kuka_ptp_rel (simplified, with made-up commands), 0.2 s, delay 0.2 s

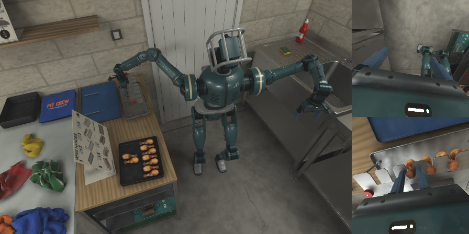R joints 49 145 -120 69 -31 63 -26, -207 -685 976, 1 0 -100, -97 -23 -1, 31. L joints -1 111 16 110 115 -95 24, 352 411 1098, 0 0 -100, 0 -100 0, 110. Torso joints 378. Base. Camera 1070 -349 1998, -68 2 -73, 9 99 -6

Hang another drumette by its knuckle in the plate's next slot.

R: PTP_REL {A1 -0.31, A2 0.03, A3 0.40, A4 -0.48, A5 0.16, A6 0.68, A7 -0.10}
R: GRIP(31.2)
